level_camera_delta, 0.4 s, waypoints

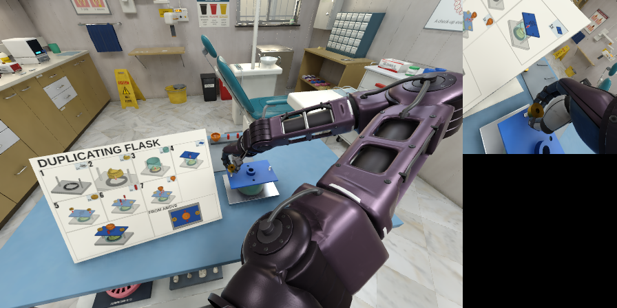R 1 404 390, 0 100 0, -67 0 74, 23, tips 12 20 104, 20 55 105, 5 56 105, -9 35 47, -18 35 43. Base. Head -57 41. Camera 530, 0 66 75, 100 0 0

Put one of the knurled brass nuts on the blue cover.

R499508500501500499485t501513497i499494499m500494498r500500500l500500500 B500500500
